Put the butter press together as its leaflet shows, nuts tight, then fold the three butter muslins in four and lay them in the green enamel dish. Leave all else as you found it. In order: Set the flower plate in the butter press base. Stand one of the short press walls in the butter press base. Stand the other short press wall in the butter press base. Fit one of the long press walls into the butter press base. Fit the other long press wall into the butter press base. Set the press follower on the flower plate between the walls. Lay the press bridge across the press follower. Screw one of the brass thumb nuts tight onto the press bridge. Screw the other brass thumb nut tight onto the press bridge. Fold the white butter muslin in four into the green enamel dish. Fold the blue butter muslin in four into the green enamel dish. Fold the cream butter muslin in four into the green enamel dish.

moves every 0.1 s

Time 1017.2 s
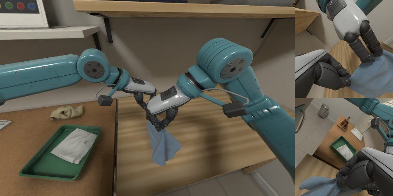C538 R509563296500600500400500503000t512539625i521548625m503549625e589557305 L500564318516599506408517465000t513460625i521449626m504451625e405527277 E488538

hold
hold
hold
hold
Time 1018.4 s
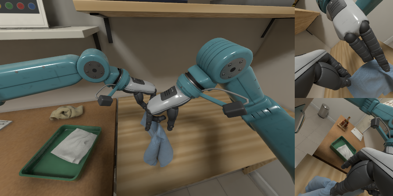C538 R509563296500600500400500503043t515507627i518591628m506539582e589557305 L500564318516599506408517465000t513459625i521449626m504451625e405527277 E488538

Rt501476496i497519496
Rt500486497i498511497m500502497
Rm500502497
Rm500502497
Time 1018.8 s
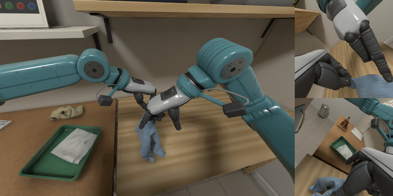C538 R509563296500600500400500503070t515488623i515605624m506543575e589557305 L500564318516599506408517465000t513459625i521449626m504451625e405527277 E488538

R501500500t500505501i500495501
R504500501499501501500t500511502i500488502 L500500499500499500500
R509501501498502503500t500514501i500484501 L500500499500497499500
R515501502497504505500i500487500 L500499499501495498500
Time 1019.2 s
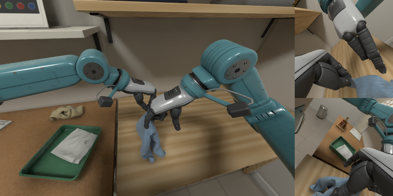C538 R511563296497600498400497505053t515499625i515590626m506543574e592558303 L500564318516598507409518462000t513459625i521449626m504451625e405527277 E488538

R520501503497505506500i500490500 L499499498501494498500
R523501505496506507500i500489500 L499499497501493498500
R525501505495506508500t500503498i500488500 L499499497501492498500
R525501506494507508500t500509500i500488500 L499499497501491497500
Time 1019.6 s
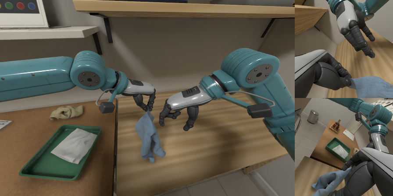C538 R521563298486599493402487515040t516505624i515577626m506543574e606562293 L500563317518598511415521453000t513459625i521449626m504451625e403524275 E488538

R523501506494507508500t500512500i500495500 L499498497501491497500
R521501506494507508500t500512500i500495500 L499498496501491497500
R520501506494507508500t500510500 L500498496502491498500e497492496
R519501507495507508500t500499500 L500499497502491498500e498494497
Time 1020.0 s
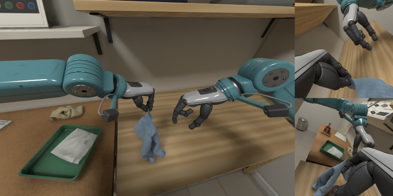C538 R529563300473595486406477526023t515519624i515571626m506543574e619561279 L500562316520597516422526442000t513459625i521449626m504451624e401522273 E488538

R518501508495507508500t500506499i501490498m500500499 L499499497502491498500
R517501510495507508500t500501500i500499500m500500501 L499498497502490498500
R516501511494507508500t500505500m500500501 L499498497502490498500
R514501512494507509500t500503500i499500500m500500501 L500499497502490498500
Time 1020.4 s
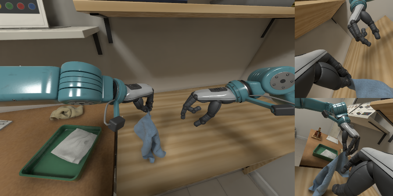C538 R536564305460590482413468538020t516521624i516569625m506543575e627558266 L499562315521595522432530433000t513459625i521449626m504451624e401521273 E488538

R513501512494507509500t500513498i501489497m500500497 L499499497502491498500
R511501512495507507500t500501500i500499500m500500499 L499499497501492498500
R509501511496506506500t500499501i500505501 L500499497501492499500
R506501508497504505500m500500502 L500499498501494499500
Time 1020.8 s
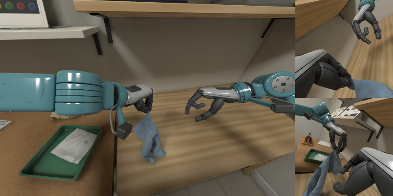C538 R540564310448583481421462548016t515525624i516568625m506543573e627563261 L499561314520594526442533426000t513459625i521449626m504451624e402522274 E488538

R504501505498503503500 L500499498501496499500
hold
R500501501499500500500
hold
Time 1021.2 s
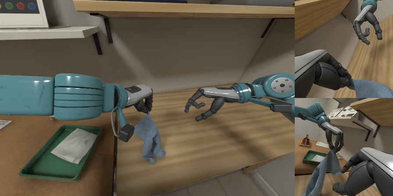C538 R540564311446582480422462550018t515524625i516570625m506543575e627565261 L499561313520594527444534425000t513459625i521449626m504451624e402522274 E488538

R500500500500500500500
hold
hold
hold
R500501500 L500498500
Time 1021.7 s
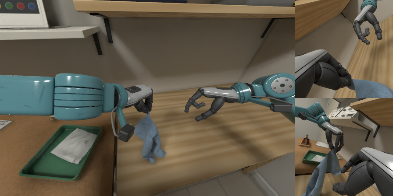C538 R540564310446582480423462550018t515524625i516570625m506543575e627565261 L499561313520594527444534425000t513459625i521449626m504451624e402522274 E488538

Re500496498 L500495500e500507501
Re500494496 L500492500e500510502
R500501500e499493496 L500489499e501508500
Re499494495 L500487499e501504499
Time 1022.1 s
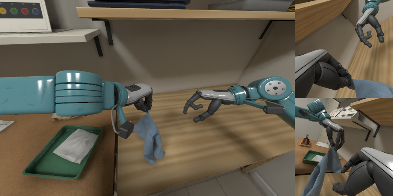C538 R540568312446582480422462550018t515524625i516570625m506543575e626567261 L499561315520594527444534425000t513459625i521449626m504451624e402528276 E488538

Re498492495 L500485500501500500500e502500498
Re498491494 L500483500e502497497
Re497490494 L500481500e503496496
Re497490493 L500480500e503494496
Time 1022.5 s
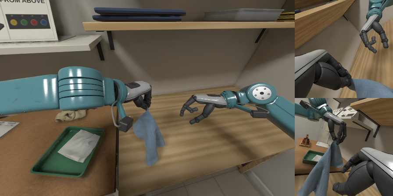C538 R539575316446582480423462550018t515524625i516570625m506543575e625571262 L498560318520594528443534425000t513459625i521449626m504451624e402535278 E488538

Re496490493 L500479500e503493496
Re496490493 L500479500e504492495
Re496489493 L500479500e504491495
Re496489494 L500480500e504491495
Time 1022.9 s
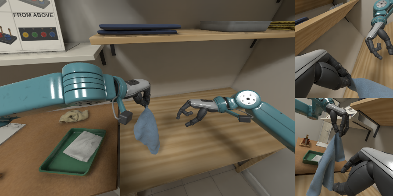C538 R538585319446582480423462550018t515524625i516570625m506543575e622576263 L497560322520594528444535425000t513459625i521449626m504451624e402541280 E488538

Re496489494 L500481501e504491495
Re495489494 L500482501e504491495
Re495489494 L500483500e504492495
R500500499e496491495 L500485500e504495496
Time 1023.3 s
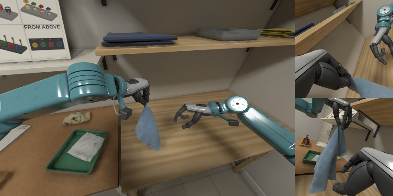C538 R537594323446582480423461550018t515524625i516570625m506543575e620580264 L496562326520594528443535425000t513459625i521449626m504451624e403546281 E488538

R500499500e497493497 L500488500e504497498
Re498495498 L500491501e504500499
L500494501e504503499
L500496500e504506500
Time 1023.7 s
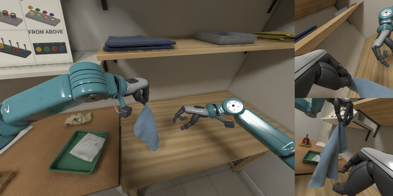C538 R537597324446582480423462550018t515524625i516570625m506543575e618582264 L496562327520594528444535425000t513459625i521449626m504451624e404549281 E488538

Le503506500
L500499500499500500500
hold
hold
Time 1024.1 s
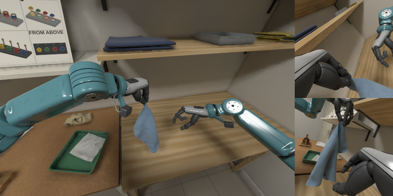C538 R537597324446582480423462550018t515524625i516570625m506543575e618582264 L496562327520594527443534425000t513459625i521449626m504451624e405551281 E488538

hold
hold
L500500500
hold
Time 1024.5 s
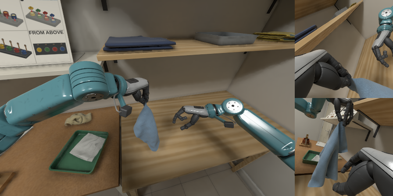C538 R537597324446582480423462550018t515524625i516570625m506543575e618582264 L496562327520594527443534425000t513459625i521449626m504451624e405551281 E488538

hold
hold
hold
hold
